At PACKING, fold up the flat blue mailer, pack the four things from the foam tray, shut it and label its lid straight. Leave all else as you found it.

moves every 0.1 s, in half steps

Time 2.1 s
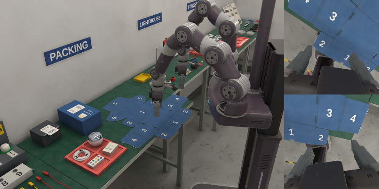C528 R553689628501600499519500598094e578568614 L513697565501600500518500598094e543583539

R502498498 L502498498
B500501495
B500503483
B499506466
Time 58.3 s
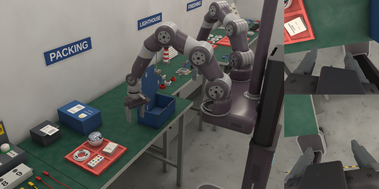C528 R582692661500600500552500585094e600575630 L482692539500600500583500556068e520578525

L501498496
hold
hold
B501501500
B506508500
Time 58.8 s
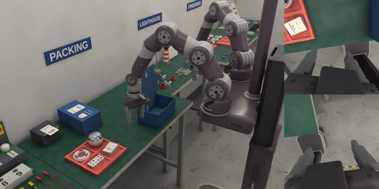C528 R582692661500600499552501585094e600575630 L482692539500600500583500556068e520578524

B515520500
B524532500
R489498494502500498500 B530541500
B533544499
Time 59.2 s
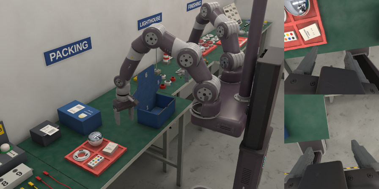C528 R565692654500600500552500585094e586575624 L465692533500600500583500556068e506578519

B530540499
B524531500
B514519500
hold
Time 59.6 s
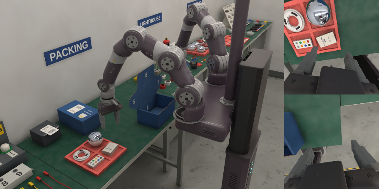C528 R551692649500600500553500585094e570575618 L451693528500600500583500556068e490578513

hold
hold
hold
hold
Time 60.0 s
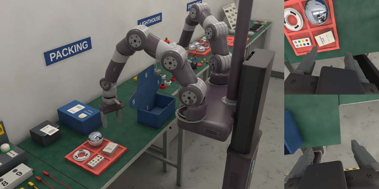C528 R553692650500600500553500585094e570575618 L453692528500600500583500556068e490578513

R496498497
hold
hold
hold
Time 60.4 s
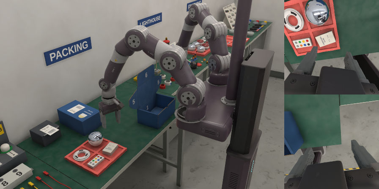C528 R552692650500600500553500585094e570575618 L452692528500600500583500556068e490578513

hold
L499506496500514500500
L497512493500528500500
L498514491500536500500
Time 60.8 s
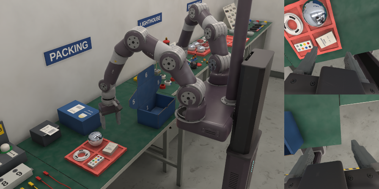C528 R552692650500600500553500585094e570575618 L452694527500600500590500544068e489579513

L500514492500536500500
L500516492500536500500
L500516492500534500500
L500514492500534500500
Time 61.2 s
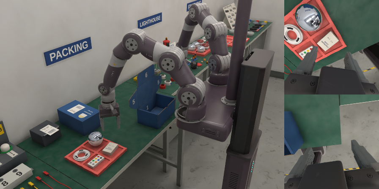C528 R552692650500600500553500585094e570575618 L451697526500600500598500520068e487581513

L500514492500536500500
L497514493500536500500
L497514493500534500500
L498514491500534500500
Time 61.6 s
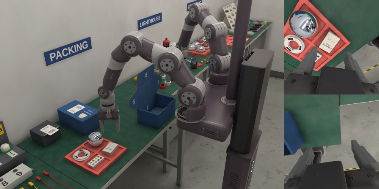C528 R552692650500600500553500585094e570575618 L451701525500600500600500494068e485583513

L500514492500536500500
L500514492500534500500
L498514491500534502500
L498514491500534502500
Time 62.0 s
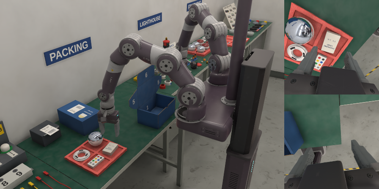C528 R552692650500600500553500585094e570575618 L450703523500600500596500472068e483586512

L499514494500534500500
L501508496500522500500
hold
L500498498
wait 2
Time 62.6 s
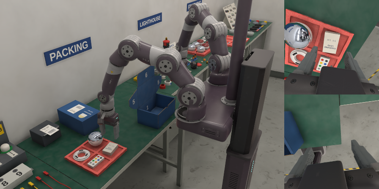C528 R552692650500600500553500585094e570575618 L450706523500600500590500457068e482587512

hold
L500528498
L500556498
L500572498500498500500
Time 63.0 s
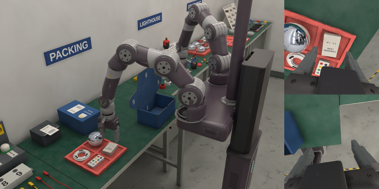C528 R552692650500600500553500585094e570575618 L450713523500600500590500457068e480592513

L498568498
L500556498
L500540498
L500524498
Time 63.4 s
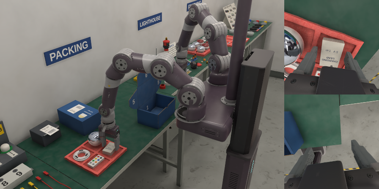C528 R552692650500600500553500585094e570575618 L449724522500600500591500458068e475602514

L502514498
hold
hold
hold
L500498498500500500478
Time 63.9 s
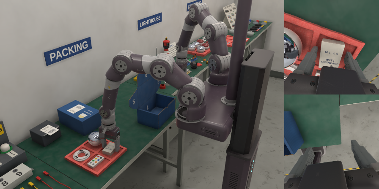C528 R552692650500600500553500585094e570575618 L449725522500600500591500458068e475604514

hold
hold
hold
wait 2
L502458500
